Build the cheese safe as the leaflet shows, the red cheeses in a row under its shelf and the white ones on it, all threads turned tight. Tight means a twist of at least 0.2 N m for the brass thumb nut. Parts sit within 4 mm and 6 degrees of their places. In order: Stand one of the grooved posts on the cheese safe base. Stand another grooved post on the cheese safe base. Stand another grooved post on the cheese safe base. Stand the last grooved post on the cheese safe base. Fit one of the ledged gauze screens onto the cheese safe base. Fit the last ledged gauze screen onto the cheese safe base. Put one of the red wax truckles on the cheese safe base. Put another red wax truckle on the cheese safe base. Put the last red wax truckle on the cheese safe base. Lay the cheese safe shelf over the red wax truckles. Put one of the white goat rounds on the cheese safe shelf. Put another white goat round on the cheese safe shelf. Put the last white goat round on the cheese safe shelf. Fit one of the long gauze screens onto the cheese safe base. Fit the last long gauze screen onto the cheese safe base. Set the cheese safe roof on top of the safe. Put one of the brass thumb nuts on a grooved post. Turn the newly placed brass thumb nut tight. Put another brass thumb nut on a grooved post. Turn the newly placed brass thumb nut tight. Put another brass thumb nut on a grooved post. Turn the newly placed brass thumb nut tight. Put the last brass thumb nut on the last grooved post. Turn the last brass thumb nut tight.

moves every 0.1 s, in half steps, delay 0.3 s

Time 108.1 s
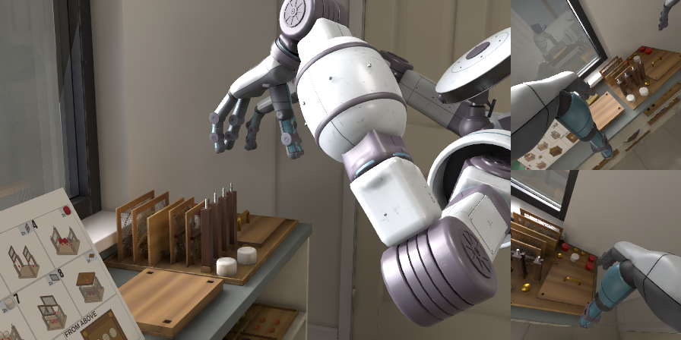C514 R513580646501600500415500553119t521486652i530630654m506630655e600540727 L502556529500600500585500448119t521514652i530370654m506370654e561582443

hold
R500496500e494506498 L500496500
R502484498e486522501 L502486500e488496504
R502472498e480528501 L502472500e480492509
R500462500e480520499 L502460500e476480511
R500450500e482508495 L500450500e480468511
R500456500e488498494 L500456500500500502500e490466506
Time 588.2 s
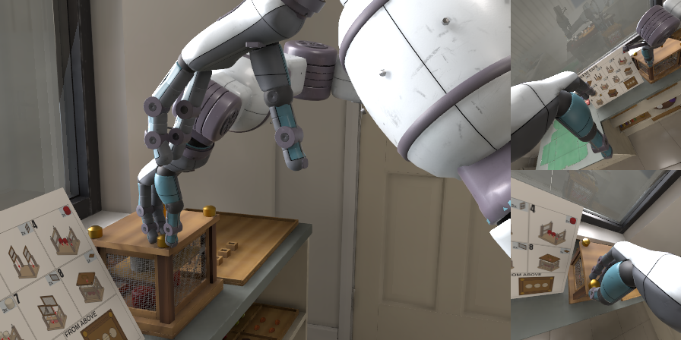C514 R462591509503600496446505584017t521539654i534576655m508576655e529527593 L494535415500600500595500468119t521514652i530370654m506370654e576562353

R499504498504570498500t502507498i499495498e503466432 Le500498500
R499500498501540497500t501503500i500499500m500499500
Rt501500500i500501500m500501500
Rt500499500
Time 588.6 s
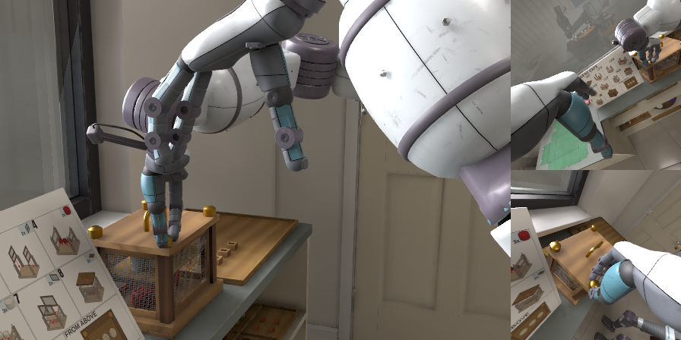C514 R462591509500600496512504599016t521540654i534576655m508577655e527524574 L494536415500600500595500468119t521514652i530370654m506370654e576562353

Ri500501500m500501500
Rt501499500i500501500m500501500
R502500499t501497500i500503500m500503500
Rt501493499i499508499m500507499
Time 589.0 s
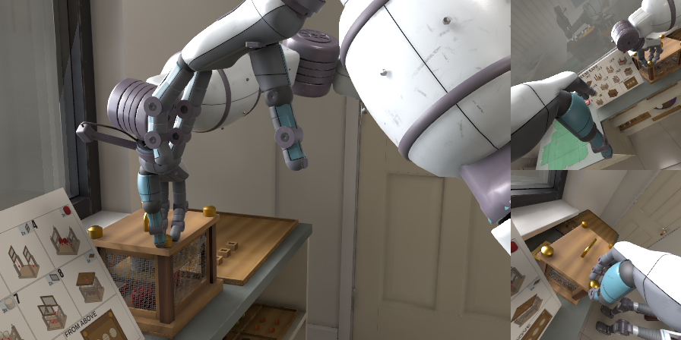C514 R462591509501600496523503597019t520538654i535577655m508578655e527522570 L494536415500600500595500468119t521514652i530370654m506370654e576562352

Rt500495499i499508499m500506499
Rt500497500i499504500m500502500
R500500500500494500500e501488497
R502498499500478500500i500498500e505482511
R503496501500456500500e499500530
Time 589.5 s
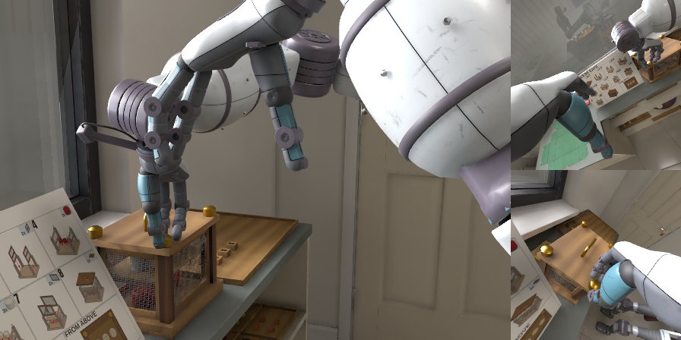C514 R463591509501600497522503597031t521533653i534584654m509584654e527522570 L494536415500600500595500468119t521514652i530370654m506370654e576562352

R503500501500436500500i500499500
R501498502498422501500
R501500502498416501500e508506577
R501500502500416500500
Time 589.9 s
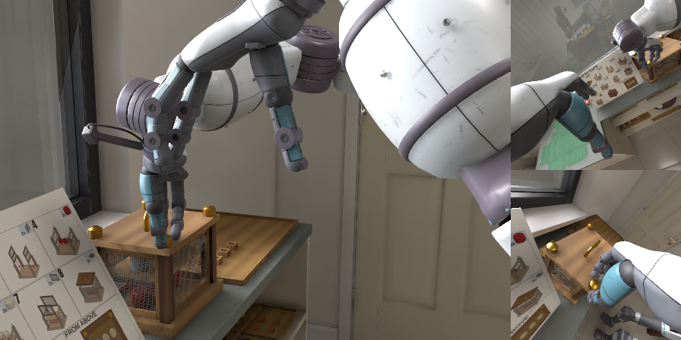C514 R463591509502600497506503600031t521532653i534584654m509583655e527521573 L494536415500600500595500468119t521514652i530370654m506370654e577562352

R501502502498416501500
R501500502498416501500
R501500502498416501500e524494585
R501500502498420501500
